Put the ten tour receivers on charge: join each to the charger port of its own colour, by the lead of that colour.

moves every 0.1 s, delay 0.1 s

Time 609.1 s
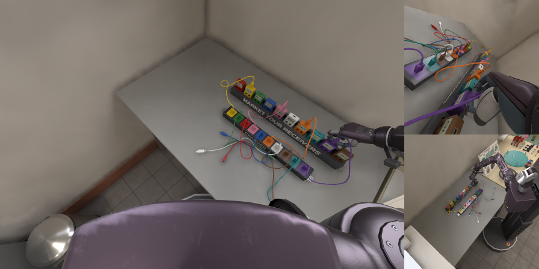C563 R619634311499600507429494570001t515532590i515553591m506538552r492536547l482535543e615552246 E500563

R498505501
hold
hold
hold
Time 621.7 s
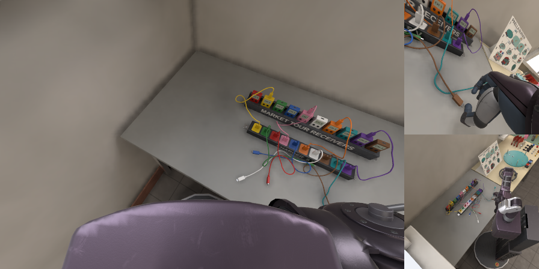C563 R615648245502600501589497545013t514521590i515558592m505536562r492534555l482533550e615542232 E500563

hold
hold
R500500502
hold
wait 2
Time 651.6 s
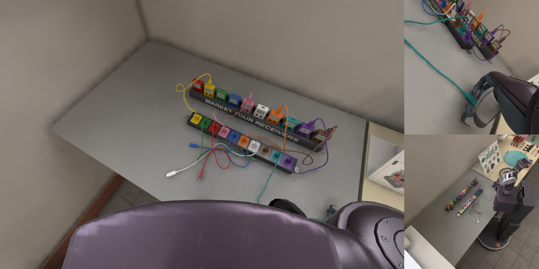C563 R596640247500600502510498599013t514521590i514558592m506537562r492534556l482533550e600537195 E500563

hold
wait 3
R499500502
hold
hold
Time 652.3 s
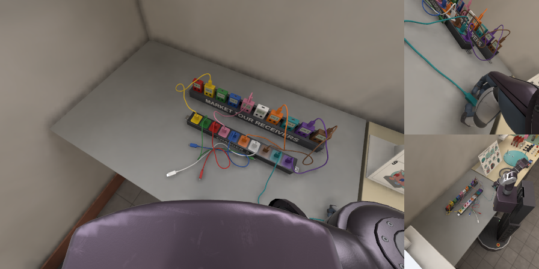C563 R596640247500600502510498599013t514521590i514558592m506537562r492534556l482533550e600537195 E500563

hold
R499501501
R499502501
hold
hold
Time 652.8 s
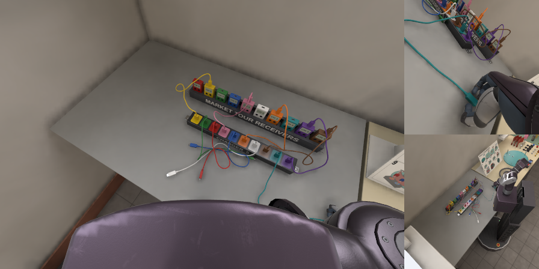C563 R596641247500600502510498599013t514521590i514558592m506537562r492534556l482533550e600537195 E500563

hold
R499501501
R499502501
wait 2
Rt500504501i500496501
hold
Ri500495500
Rt500503500i500495500
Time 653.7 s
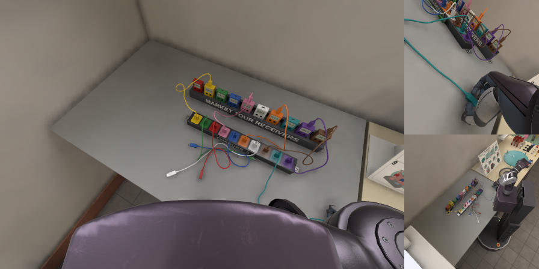C563 R596641247500600502510498599009t514524590i515554591m506537562r492534556l482533550e600538196 E500563

Ri500495500
Ri500496500
Rt500497501i500496501
Rt501500500i500499500
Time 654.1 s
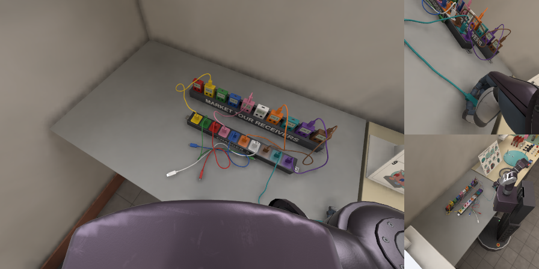C563 R596641247500600502510498599005t514525590i515549591m506537562r492534556l482533550e600538196 E500563

Rt501503498i501497498m500500498r500500498l500500498
Rt501506497i501496497m500500497l501500498
Rr500500497
R499497501t501506498i501495498m500500497l501500498
R499492501r500500498
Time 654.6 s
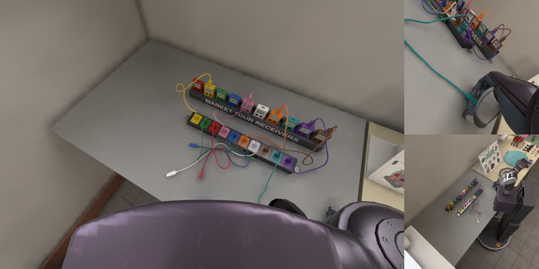C563 R596641247500600502510498599004t515527589i516549590m506537559r492534554l483533548e600538196 E500563

R499485501i501494498m500500497r500500498l500500498
R498480501t500506498r500500498l500500498
R498475501
R499473501t501507498i501494497m500500498r500500498l500500498e489476495
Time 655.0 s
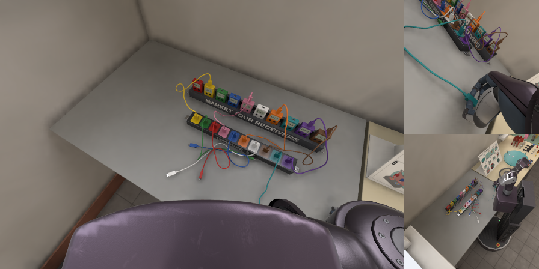C563 R596636247500600502510498599003t515527590i516548591m506537556r492534551l483533546e599533195 E500563

R499481501e493483498
Re497493499
Rm500501498r500501498l500501499
R499500502
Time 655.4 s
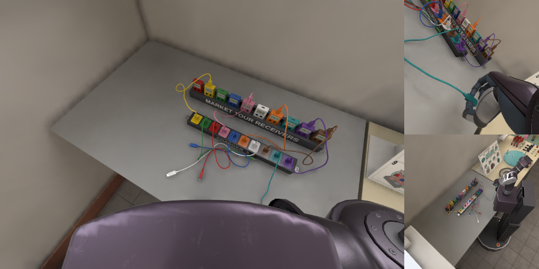C563 R596629247500600502510498599003t515527590i516548591m506537554r492533549l482533544e596526194 E500563

hold
hold
R499498501r499501499l500501499
R499491501e500493499
R499483501e500483500
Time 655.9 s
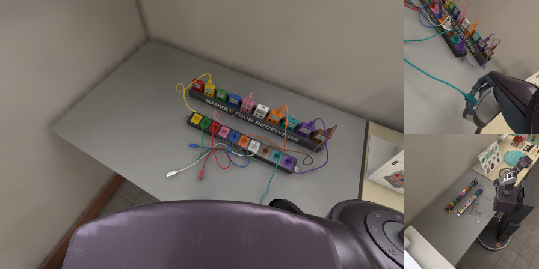C563 R596629247500600502510498599004t515527590i516548591m506538553r492535548l482534543e596526194 E500563

R499475501e498477498
R499473501e497475497
R499473501e498475498
R498476501e500478499
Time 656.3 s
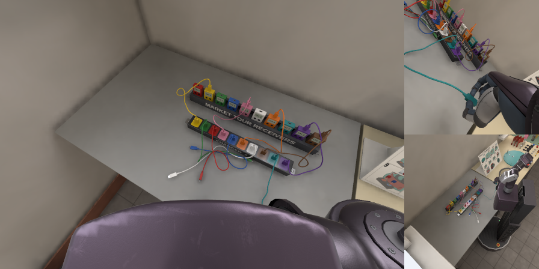C563 R596627247500600502510498599004t515527590i516548591m506538553r491535547l482535543e595525193 E500563

R499479502e502480501
R499485502e504485502
Re504495503
hold
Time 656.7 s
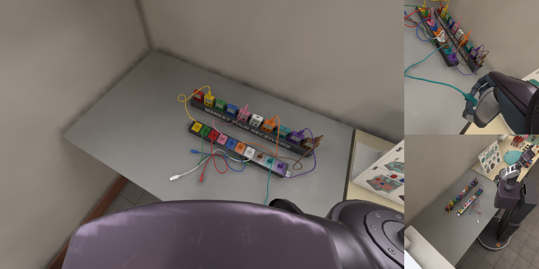C563 R596628247500600502510498599004t515527590i516548591m506538553r491535547l482535543e596526194 E500563

hold
hold
hold
hold
R495490511500495499500
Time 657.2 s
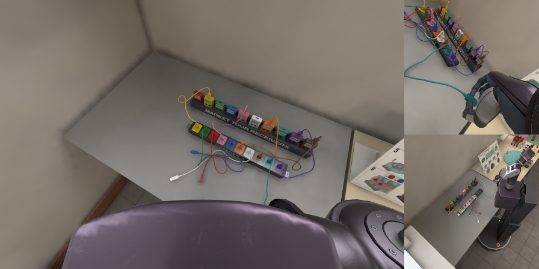C563 R596629247500600502510498599004t515527590i516548591m506538553r491535547l482535543e596526194 E500563

R492479521500489497500t501507497i500493496r500501500
R488471532500482496500
R486468537501478495500
R484468540502475494500
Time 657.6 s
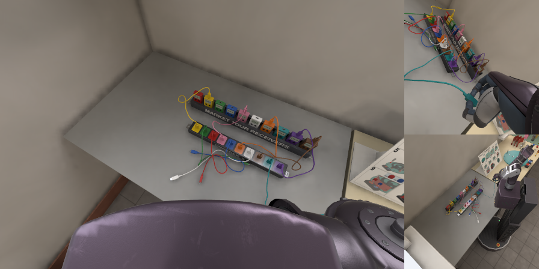C563 R594622254503600502497498600004t515527590i515548591m506538553r491536547l482535543e598520200 E500563

R482471541503473494500
R478474543503470494500
R476477544504470494500e511513508
R474480544505470494500e516518515
